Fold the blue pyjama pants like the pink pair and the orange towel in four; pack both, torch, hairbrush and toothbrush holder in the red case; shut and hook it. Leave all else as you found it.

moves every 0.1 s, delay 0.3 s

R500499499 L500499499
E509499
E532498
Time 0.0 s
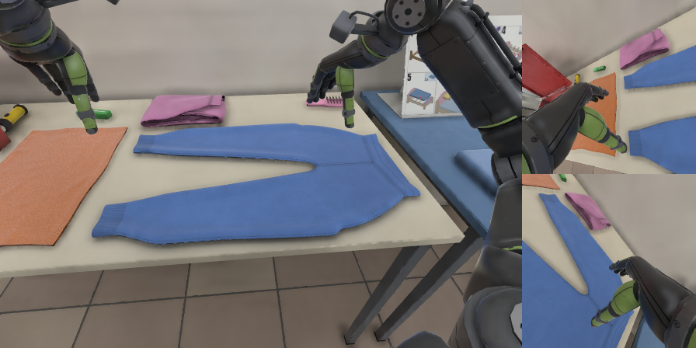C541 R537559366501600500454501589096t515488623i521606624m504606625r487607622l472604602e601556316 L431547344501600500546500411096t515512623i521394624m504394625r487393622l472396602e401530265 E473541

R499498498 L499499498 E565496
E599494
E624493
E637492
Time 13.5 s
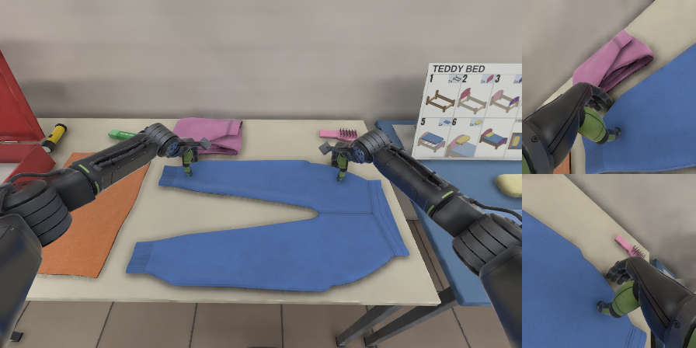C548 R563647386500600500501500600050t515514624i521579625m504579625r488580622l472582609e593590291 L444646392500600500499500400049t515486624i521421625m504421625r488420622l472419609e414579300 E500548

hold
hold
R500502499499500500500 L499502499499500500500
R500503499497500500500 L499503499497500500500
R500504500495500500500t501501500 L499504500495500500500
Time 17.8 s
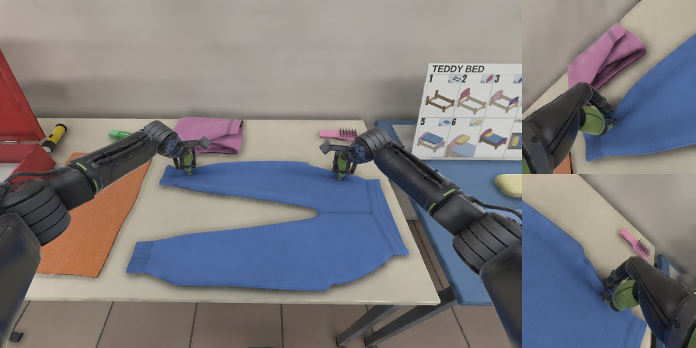C548 R563648382499600491501509600002t516533624i523550625m505550626r488547621l472549610e593589292 L445646388500600491499491400002t514466625i521448626m504448626r488452622l472451609e414578300 E500548

Ri496474487
R501503498t506544476
R501500497i497474486 L499500498
R501495496501500500500t506545475i496474486m500484492 L499495496501500500500
R501488494502501499500 L499487493502500500500t506455474
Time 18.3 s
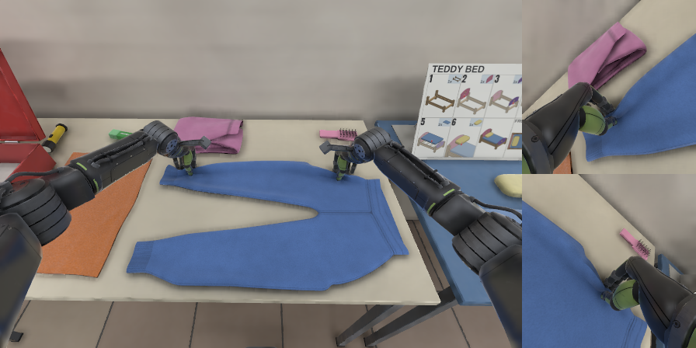C548 R563648382499600491500509600001t515534624i521551626m505550626r488547621l472549610e593589292 L445646388500600491499491400002t515465625i521448626m507448626r487452622l472451609e414578300 E500548

R501481492503501499500 L499479491502500500500
R500477490503500500500i496473486 L499476489503500500500
R500478489503500500500m501485491 L500477488503500500500
R500479488503500500500 L500478487504500500500
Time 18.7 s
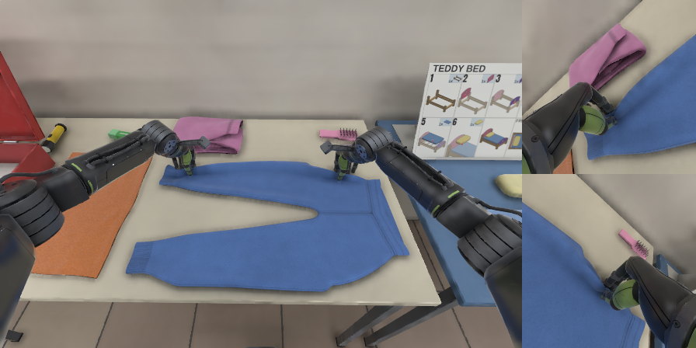C548 R563646381500600492501508600001t515534624i522551626m505550627r488547621l472549610e595589290 L445645387500600492499492400002t515465625i521448626m507448626r487452622l472451609e411577298 E500548

R500480487503500500500t506546475 L499478486504500500500
R500481485504500500500 L499479484504500500500
R500482483504500500500i496473485 L499480483504500500500
R500483482504500500500t506546474 L499482482504500499500
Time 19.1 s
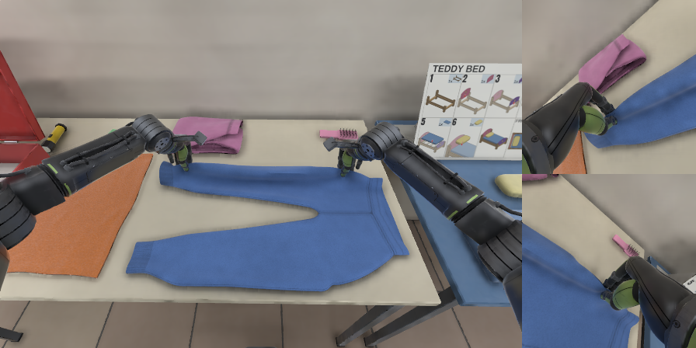C548 R563637377500600497501503600001t515534624i522550626m503549627r488547621l472549610e601588287 L444635382500600497499497400002t515465625i521448626m507448626r487452622l472451609e403574295 E500548

R500485482504500500500 L499485481504500499500
R500487482505500500500 L500488480504500500500e485494488
R500488481505500500500 L500490479504500500500
R500490480504500500500 L499490478505500500500
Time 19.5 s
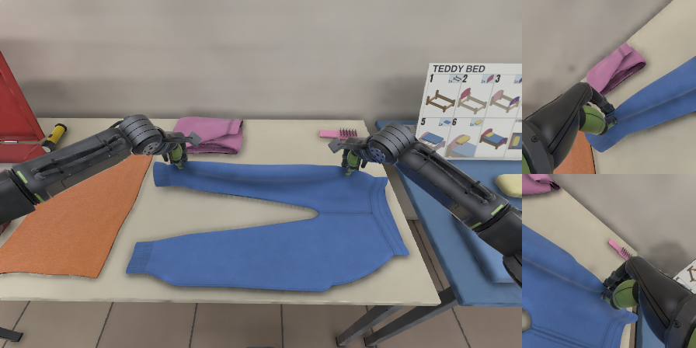C548 R563630371500600503501497600000t515535625i522551626m503549627r488547621l472549610e608587281 L444627377500600503499503400002t515464624i521448626m507448626r487452622l472451609e395572289 E500548

R500490480504500500500 L499490477505500500500
R500491479504500500500e513495486 L499491476504500500500
R500491478505500500500 L500493476504500500500
R500493479505500500500 L500494477504500500500
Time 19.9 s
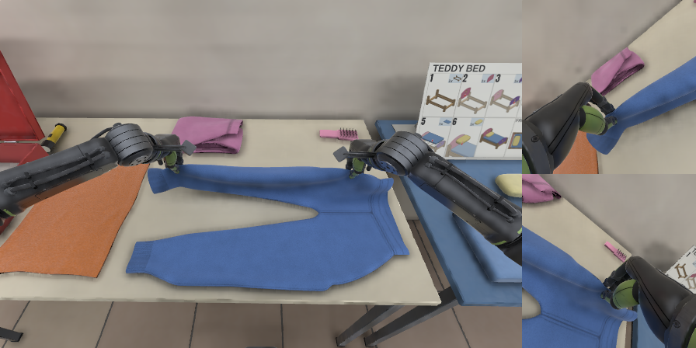C548 R563624363500599511501489599000t515535625i522552626m503549627r488547621l472549610e613586275 L444622367500599511499511401002t515464624i522447626m507447626r487452622l472451609e389570283 E500548

R500495481504500500500 L499496478504500500500
R500496485 L499497482503500500500
R500497489502500500500 L500499487502500500500
R500498494 L500499493
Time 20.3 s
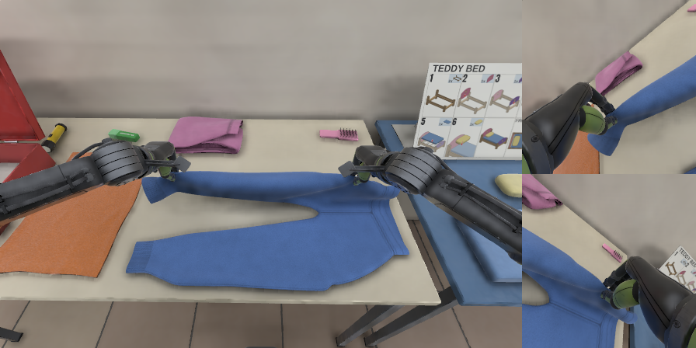C548 R563621355501598518502482598000t515535625i522552626m503549627r488547621l472549610e619585269 L444619358500599517499517402002t515464624i522447626m507447626r487452622l472451609e384570277 E500548

L500499497
hold
hold
hold
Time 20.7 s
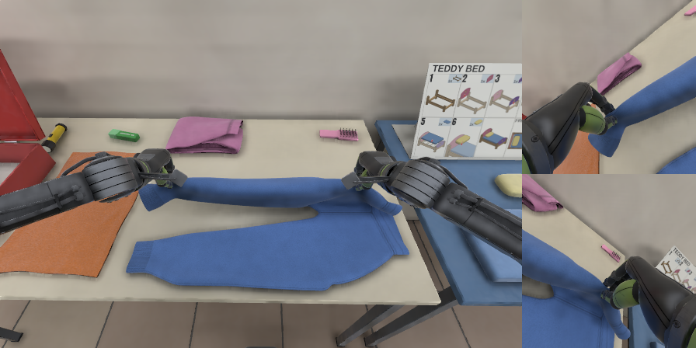C548 R563620350500598521501479598000t515535625i522552626m503549627r488547621l472549610e621584266 L444618353500598521499521402002t516464624i522447626m507447627r487452622l472451609e381570273 E500548

R500499498
hold
hold
hold
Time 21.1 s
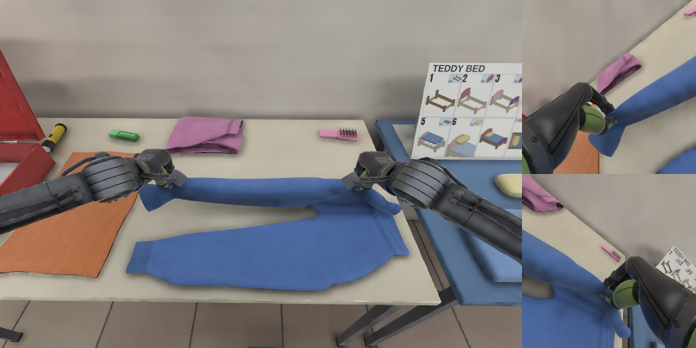C548 R563620350500598521502479598000t515536625i522552626m503549627r488547621l472549610e621584265 L444618352500598520499520402002t516464624i522447626m507447627r487452622l472451609e381570273 E500548

hold
hold
hold
hold
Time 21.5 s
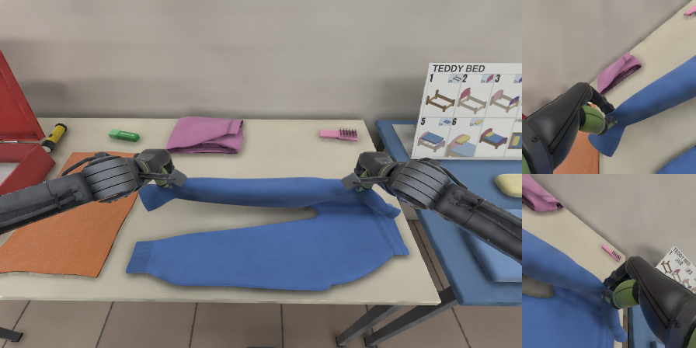C548 R563620350500598521501479598000t515536625i522552626m503549627r488547621l472549610e621584265 L444618353500598520499520402002t516464624i522447626m507447627r487452622l472451609e381570273 E500548

hold
hold
hold
hold
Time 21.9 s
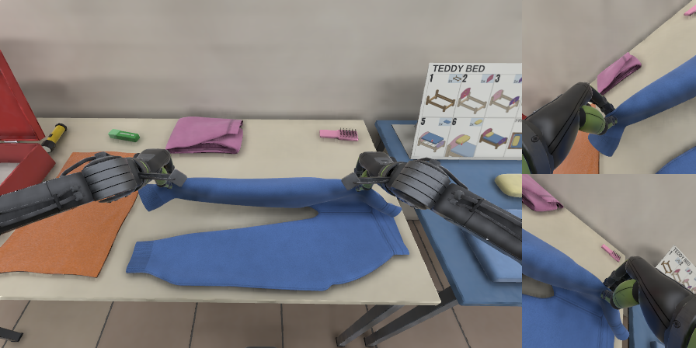C548 R563620350500598521502479598000t515536625i522552626m503549627r488547621l472549610e621584265 L444618353500598520499520402002t516464624i522447626m507447627r487452622l472451609e381570273 E500548

hold
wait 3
R500499496501500500500 L500502496502500500500
R500499492503500500500 L500505492504500499500
R500500487505500500500 L500508487505501499500
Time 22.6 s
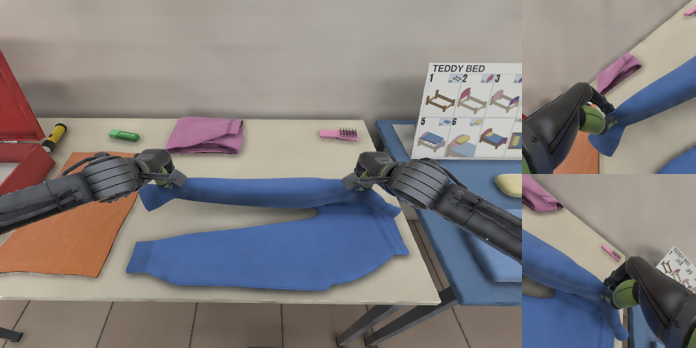C548 R563620350500598521502479598000t515536625i522552626m503549627r488547621l472549610e621584265 L444618353500598520499520402002t516464624i522447626m507447627r487452622l472451609e381570273 E500548

R499501484506499500500 L500510484506500500500r500501499
R500501483507499500500 L500511483507500500500
R500502483507500500500 L500511483507500500500
R500503483507500500500 L500510482507500500500
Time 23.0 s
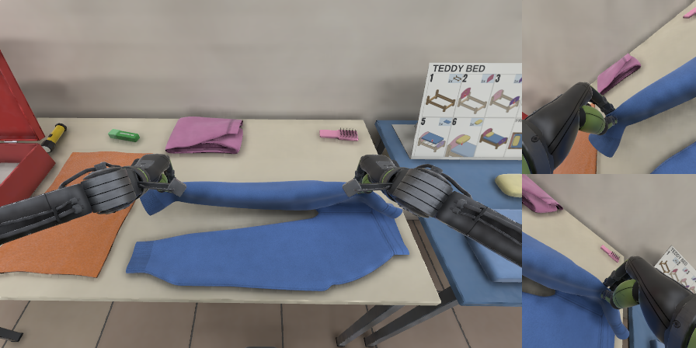C548 R563620347500597525502475597000t515536624i522552626m503549627r488547621l472549610e622584262 L444621350501597525499525403002t516464624i522447626m507447627r487452622l472451609e380571270 E500548

R500504483507500500500 L500509482507501499500
R500505483507499500500 L499508482507501499500
R500505483507498500500 L499507481507501500500e496501488
R500507484507498500500 L500507481507502500500
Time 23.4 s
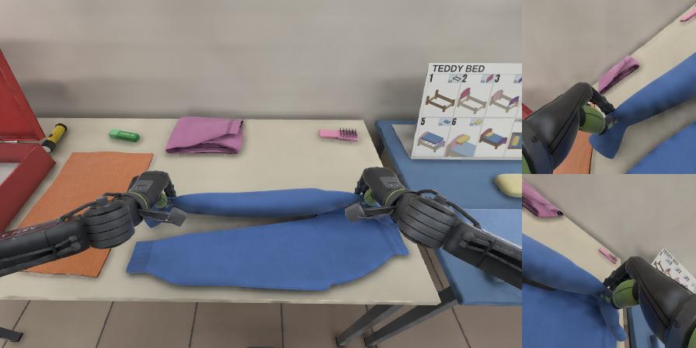C548 R563621341500594535501465594000t516536624i522552626m503550627r488547621l472549610e625584255 L444626343500594535499535406002t516463624i522447627m507447627r487453622l472451609e378575264 E500548

R500508484507498500500 L500506481507502499500m498516491
R500509483507498500500 L500507480507502499500
R500509483507499500500e503498487 L499506480508501500500
R500509484507499500500 L499506481508501500500
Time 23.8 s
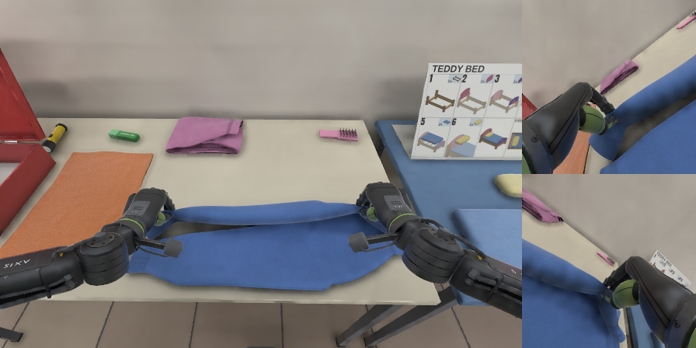C548 R563624334499590545499455590000t516536624i522553626m503550627r488547621l472549610e627584248 L444629336502590544497544410002t516463624i522446627m507446627r487453622l472451609e376576259 E500548

R500509485507498500500t506543475 L499506481507502500500t506457475
R501510485507497500500 L499506481506503499500
R501510484506497500500 L499506481506502499500t506457475
R500510484506498500500 L499506481507502499500i496530485
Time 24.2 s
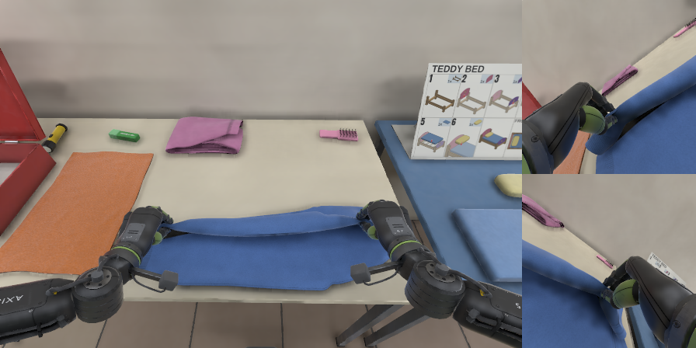C548 R562627329498585553497447585000t516537624i522553626m503550627r488547621l472549610e628583242 L443632329503585553495553415000t515463624i522446627m502448626r487453621l472451609e375577253 E500548

R500510485507498501500 L500506481507503499500
R500510485507497501500 L500506481506503499500
R500510485506497500500 L499506481506502500500
R501509487506498500500 L499505483506502500500
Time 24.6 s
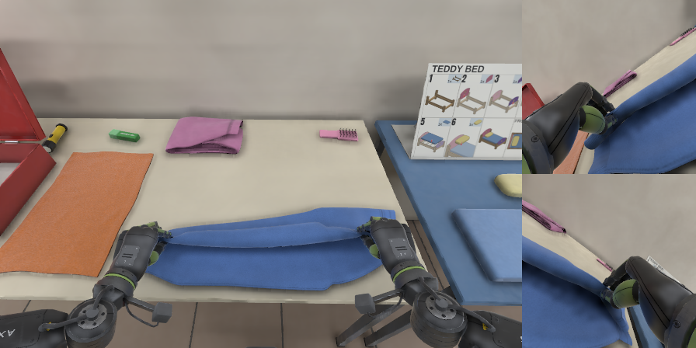C548 R563632322496580560494439579000t516537624i522553626m503550627r488547621l472549610e629583237 L443635321506579561493561421000t515462624i522445627m501448626r487453621l472451609e374578248 E500548

R501508489505498501500 L500504486505502499500
R500506492503498501500 L500503489504502499500
R499504494502499500500 L499502493
L500501496501501500500
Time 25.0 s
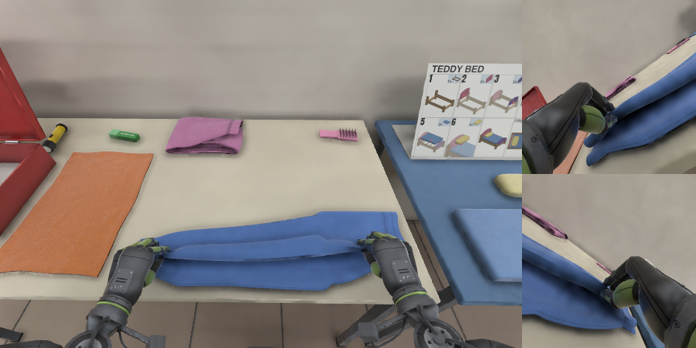C548 R562636316493573568492432573000t516537624i522553627m503550627r488547621l472549610e628584232 L443638313509573568490568428000t516462624i522445627m501448626r487453621l472451609e374580245 E500548

R500500499501500500500 L500500499
hold
hold
hold
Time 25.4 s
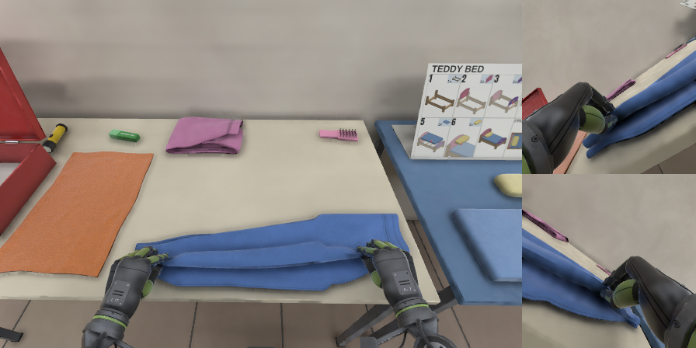C548 R562638313491570571491428569000t516537624i522553627m503550627r488547621l472549610e628585231 L443639309511569571489572431000t516461624i522445627m501448626r487453621l472451609e374580243 E500548

hold
R501499502 L500500501
R501500502
L500500501
hold
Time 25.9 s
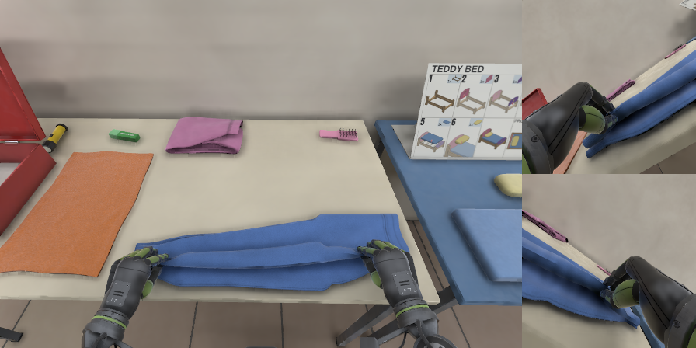C548 R562638313491569571491428569000t516537624i522553627m503550627r488547621l472549610e628585231 L443639309511569571489572432000t516461624i522445627m501448626r487453621l472451609e374580243 E500548

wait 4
Rt504536480i497475488m502489492r500502501l500503500 Lt504464481i496525489m503510494r500497501l500498501
Rt501516493i498493496m501502496r500509501l499508500 Lt501485493i498509495m503500497r500491500l499491501
Rt499495500i499508499m502513499r500513501l499519501 Lt499506499i499491499m501488499r500487500l500484501
Rt499489501i500513500m502515500r499513500l500514500 Lt499512500i498491498m501487499r500485500
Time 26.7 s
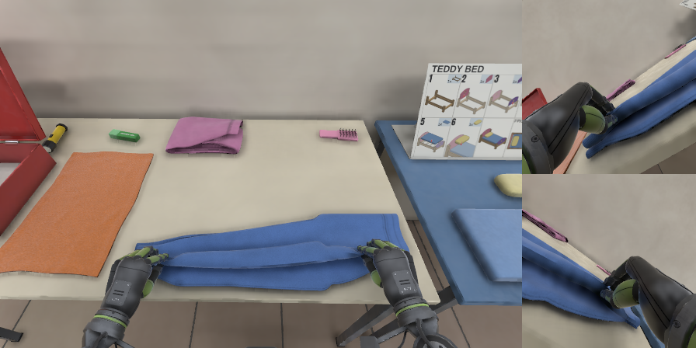C548 R563638313491569571491428569000t516537624i522553627m502550627r488547621l472549610e628585231 L443639310512569571489572432000t516461624i522445627m501448626r487453621l472451609e374580244 E500548

Rt499486501i500512498m502513500r500508499 Lt498514501i499490498m501488500r500488500l501492499
Rt500491501i500507499m501506500r500508499l501505499 Lm501494500l501494499
Rt500498500i500501499 Lt500502501i500498500m501499500
Rm500499500
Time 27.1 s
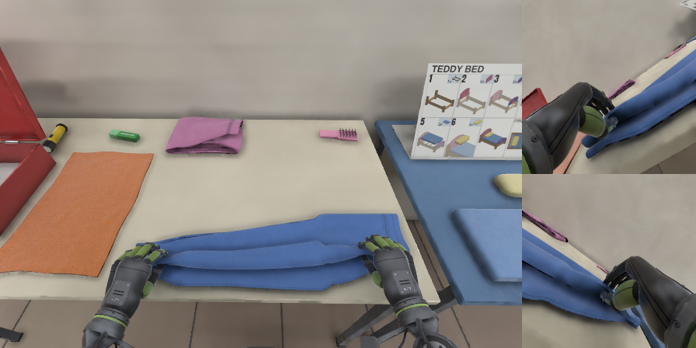C548 R563638313491569571491428569017t515531624i521564626m503563626r487561622l472565610e628585231 L443639310512569571489572432017t516469623i521437625m503436625r487438622l472436610e374580244 E500548

hold
Lt500499500
hold
hold
hold
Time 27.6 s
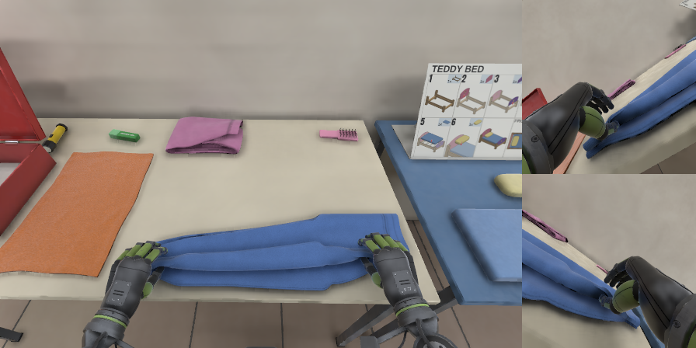C548 R563638313491569571491428569024t515527624i521567625m504566625r487567621l472569609e628585231 L443639310512569571489572432024t515473624i521433625m504434625r487433621l473431609e374580244 E500548

hold
R500500499 L500500499
R500500496 L500500496
R500501492 L500501493
R500501489 L500501491
R499501488 L500500489
R499501488 L500500489e499499500
R500501488 L499500490
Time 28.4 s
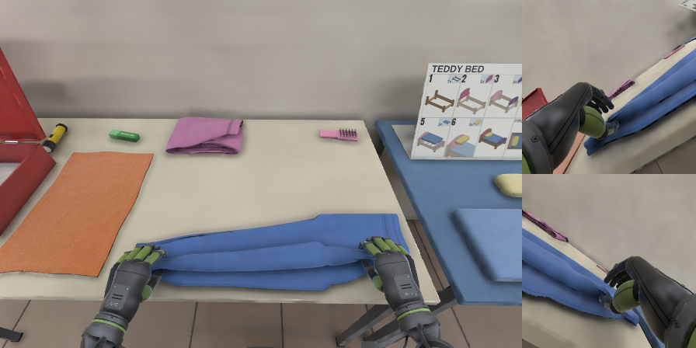C548 R563639311491569572491428569024t515527624i521567625m504566625r487567621l472569609e628585230 L443640307512569571489572432024t515473624i521433625m504434625r487433621l473431609e374580243 E500548

R500501488 L499500490
R500500489 L500500489
R499500488 L500500490
R499500488 L500500490
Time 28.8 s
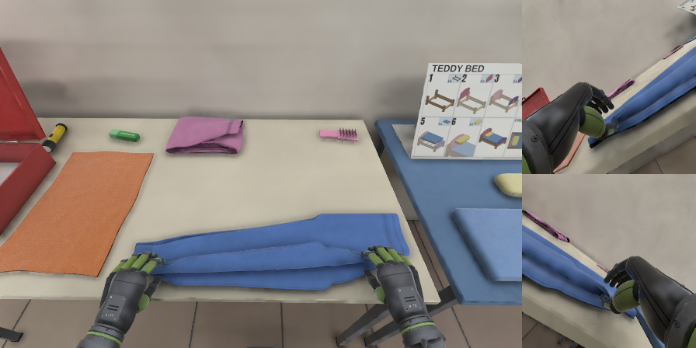C548 R562639306491569571491428569024t515527624i521567625m504566625r487567621l472569609e629583229 L443639303512569571489572432024t515473624i521433625m504434625r487433621l473431609e374580243 E500548

R500499488 L500499489
R500499488 L499499490500499500500
R500499489 L499499490
R500499489 L500499490
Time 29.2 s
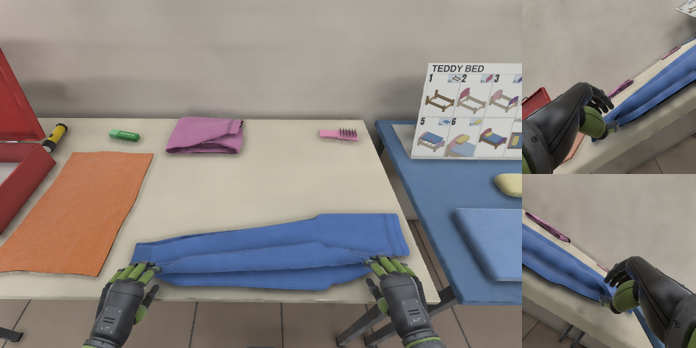C548 R562639300491569572491428569024t515527624i521567625m504566625r487567621l472569609e629582227 L443640298512569571489572432024t515473624i521433625m504434625r487433621l473431609e374580241 E500548

R500499489 L500498490
R500498489 L500498490
R500499490 L500498492
R500499493 L500499494
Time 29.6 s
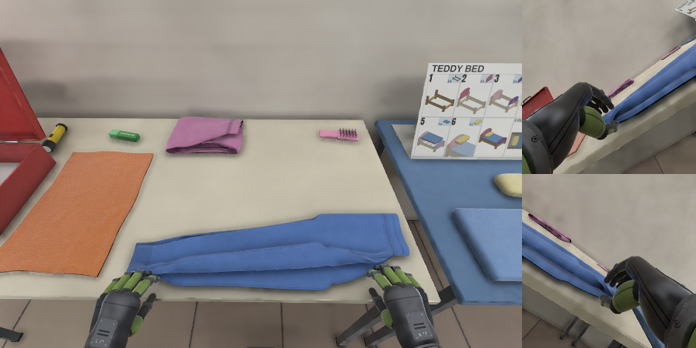C548 R562639296491569571491428569024t515527624i521567625m504566625r487567621l472569609e630581226 L443639294511569571489572432024t515473624i521433625m504434625r487433621l473431609e373579240 E500548

R500499495 L500499496
L500500498
hold
hold
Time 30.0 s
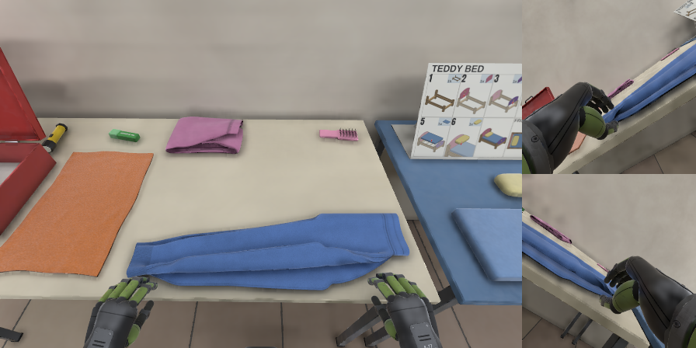C548 R562638291491569572491428569024t515527624i521567625m504566625r487567621l472569609e630580225 L443639290511569571489572432024t515473624i521433625m504434625r487433621l473431609e373579238 E500548

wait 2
B498500500
B489500500
L500499500 B475500500
B463500500
